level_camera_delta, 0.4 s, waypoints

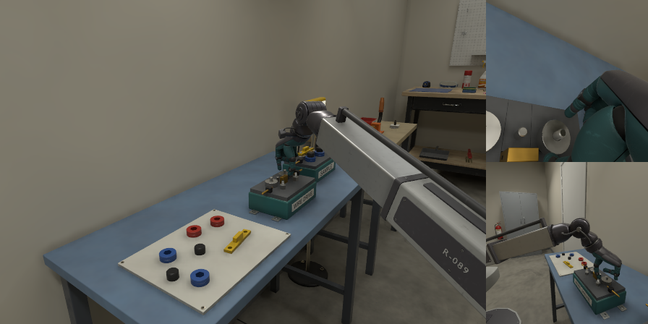R 129 356 1021, 0 100 0, -42 0 91, 28, tips 16 15 122, 15 80 123, 7 36 83, -8 30 74, -18 31 67. Base. Camera 1255, -1 31 95, 100 2 0

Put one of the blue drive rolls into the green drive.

R473443469500500500501t500500500i500501500m499500504r499501504l500501504 B500500500
